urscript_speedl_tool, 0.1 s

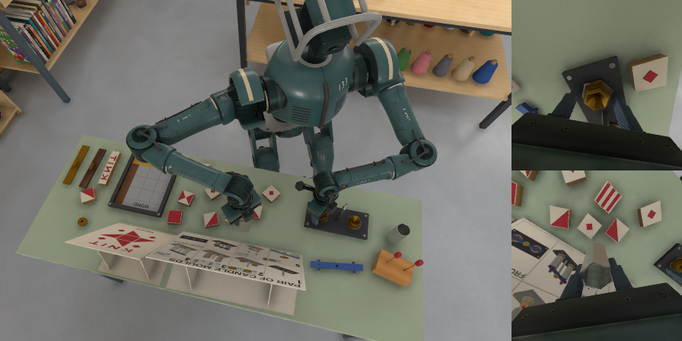R -51 968 344, 1 100 0, 81 0 59, 43. L 219 1076 392, 10 99 -10, 68 0 73, 62. Base. Camera 1890, -1 88 47, 100 1 0

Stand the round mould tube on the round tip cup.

speedl(in_tool([0.000, 0.000, 0.000, 0.00, 0.00, 0.00]), a=5) # right
rq_move(178) # right
speedl(in_tool([-0.018, 0.000, -0.129, 0.00, 0.00, 0.00]), a=5) # left
rq_move(112) # left
set_base([0.000, 0.000, 0.00])
